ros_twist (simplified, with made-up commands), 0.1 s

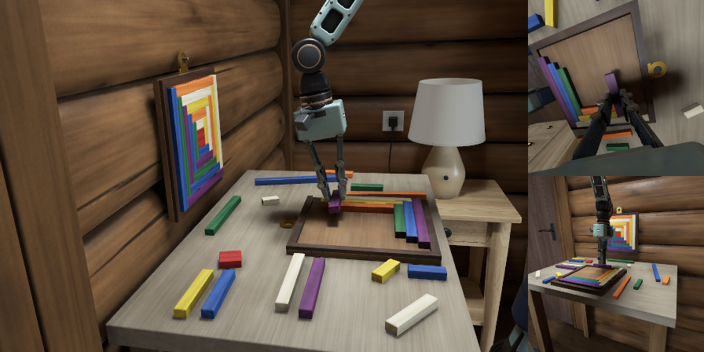R 467 -115 74, -18 0 -98, 98 1 -18, 19. Base. Camera 375 802 403, 24 -92 -30, -97 -24 -5

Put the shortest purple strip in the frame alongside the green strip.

twist: {linear: {x: -0.229, y: 0.041, z: 0.005}, angular: {x: -0.05, y: 0.17, z: 0.02}}
gripper: {position: 0.013}
cmd_vel: {linear: {x: 0.000, y: 0.000}, angular: {z: 0.00}}
